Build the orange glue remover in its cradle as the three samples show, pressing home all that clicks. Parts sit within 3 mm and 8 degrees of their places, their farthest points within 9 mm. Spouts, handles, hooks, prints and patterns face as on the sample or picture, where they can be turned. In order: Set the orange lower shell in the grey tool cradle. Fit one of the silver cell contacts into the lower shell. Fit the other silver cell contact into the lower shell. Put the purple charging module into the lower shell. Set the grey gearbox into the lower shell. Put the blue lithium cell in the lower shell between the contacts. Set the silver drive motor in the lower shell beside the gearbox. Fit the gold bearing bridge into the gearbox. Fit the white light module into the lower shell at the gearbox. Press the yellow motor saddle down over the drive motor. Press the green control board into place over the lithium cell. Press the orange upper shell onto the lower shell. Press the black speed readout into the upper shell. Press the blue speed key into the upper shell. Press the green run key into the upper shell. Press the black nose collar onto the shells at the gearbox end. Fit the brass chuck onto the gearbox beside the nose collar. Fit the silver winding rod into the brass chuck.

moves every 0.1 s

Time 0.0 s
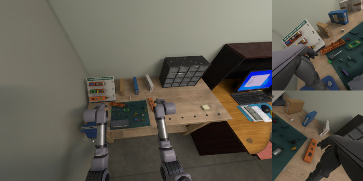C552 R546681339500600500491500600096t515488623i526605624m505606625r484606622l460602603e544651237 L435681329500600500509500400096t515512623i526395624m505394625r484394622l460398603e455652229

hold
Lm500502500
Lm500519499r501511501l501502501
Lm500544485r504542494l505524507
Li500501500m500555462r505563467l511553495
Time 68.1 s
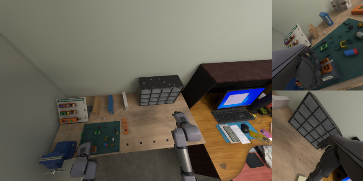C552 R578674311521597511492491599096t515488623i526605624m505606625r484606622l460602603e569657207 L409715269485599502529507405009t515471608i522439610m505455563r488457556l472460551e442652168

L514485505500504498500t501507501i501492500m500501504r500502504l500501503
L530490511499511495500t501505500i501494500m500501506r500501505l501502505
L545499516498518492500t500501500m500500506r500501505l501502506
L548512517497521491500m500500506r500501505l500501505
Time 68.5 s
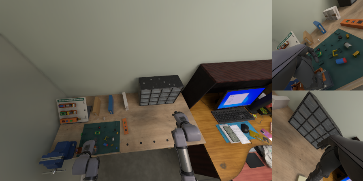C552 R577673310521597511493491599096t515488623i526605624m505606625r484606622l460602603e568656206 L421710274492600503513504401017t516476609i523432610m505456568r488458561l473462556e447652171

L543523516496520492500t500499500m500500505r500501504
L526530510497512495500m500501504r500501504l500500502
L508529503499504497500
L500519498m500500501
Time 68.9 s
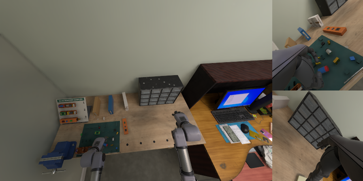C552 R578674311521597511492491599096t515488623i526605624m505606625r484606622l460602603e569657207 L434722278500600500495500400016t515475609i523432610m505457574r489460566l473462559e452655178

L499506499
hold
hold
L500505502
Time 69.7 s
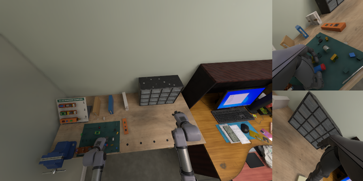C552 R578674311521597511492491599096t515488623i526605624m505606625r484606622l460602603e569657207 L434728279500600500495500400016t516475609i523432610m505456574r489460566l473462559e452656181

hold
hold
hold
Lt500497500i500504500
Lt500495500i500505500
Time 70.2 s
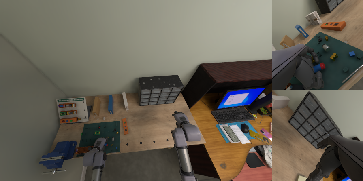C552 R577673310521597510493491599096t515488623i526605624m505606625r484606622l460602603e568656206 L433728279500600500495500400015t516474609i523433610m505456574r489460566l473462559e450655181

Li500505500
Li500506500
Li500506500
Lt500499500i500506500
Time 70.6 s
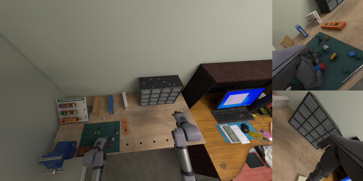C552 R577673310521597511493491599096t515488623i526605624m505606625r484606622l460602603e568656206 L433728279500600500495500400007t516470609i522440610m505456574r489460566l473462559e450655181

Lt500497500
Lt501495498i500505497m500500499r500500499
Lt501489494i499510493m500500497r500500497l500500498
Lt502484491i499515489
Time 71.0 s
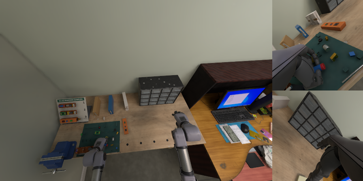C552 R577673310521597510493491599096t515488623i526605624m505606625r484606622l460602603e568656206 L433728279500600500495500400005t515470609i522442610m505456573r489460565l473462559e450655181

Lm500500497r500500497l500500497
Lt503482492i499517490m500500497r500500497
Lm500500497l500500498
Lm500500497r500500497l500500498
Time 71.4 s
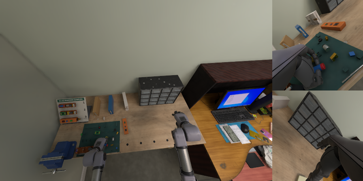C552 R577673310521597511493491599096t515488623i526605624m505606625r484606622l460602603e568656206 L433728279500600500495500400005t515469609i522442610m505456569r489460561l473462556e450655181

hold
L500499500i499517488m500500497r500499497l500499498
L500496500
L500489500m500500497r500499498l500499498
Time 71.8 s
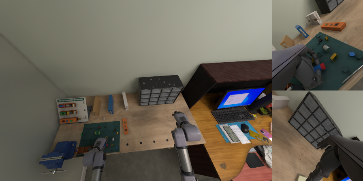C552 R577673310521597510493491599096t515488623i526605624m505606625r484606622l460602603e568656206 L433727279500600500495500400005t516469609i522443611m505456565r488459558l473461553e450655181

L501481500
L498471500500499500500
L493462498500497500500m500499499r500499499l500499499
L480462495500495500500
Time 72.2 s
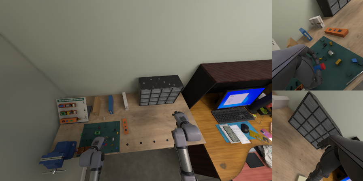C552 R578674311521597511492491599096t515488623i526605624m505606625r484606622l460602603e569657207 L433716278500600500497500400005t516469609i522443611m505456563r488458557l472461552e452655177

L464470491500492500500
L453479489500489500500
L449485487500487500500
L447487487500487500500
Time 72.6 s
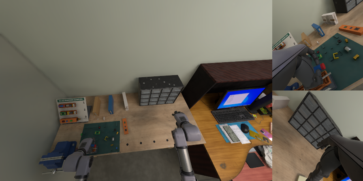C552 R577673310521597510493491599096t515488623i526605624m505606625r484606622l460602603e568656206 L413704274500600500513500401005t516469609i522443611m505455563r488458556l472460551e430650170

L448489487500488501500
L452497488500489501500
L460511489500492500500
L473521493500495500500
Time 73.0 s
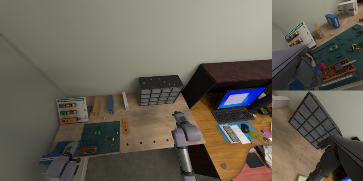C552 R577673310521597510493491599096t515488623i526605624m505606625r484606622l460602603e568656206 L393703269500600500528500404005t516469609i522443611m505455563r488458556l472460551e409641165

L488525497
L499520500
hold
L500501500
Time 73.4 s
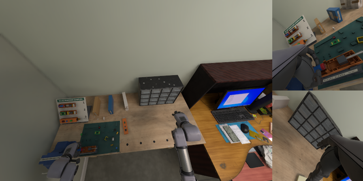C552 R578674311521597511492491599096t515488623i526605624m505606625r484606622l460602603e569657207 L391712267500600500530500405005t516469609i522443611m505455563r488458556l472460551e413643167

hold
L501500500500499500500
hold
L500500500
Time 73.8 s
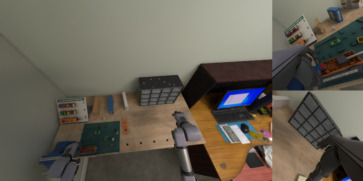C552 R578674311521597511492491599096t515488623i526605624m505606625r484606622l460602603e569657207 L391712267500600500531500405005t516469609i522443611m505455563r488458556l472460551e413644167

L499501500500501499500
L499501500500502496500
L499502501500502495500
L499503500
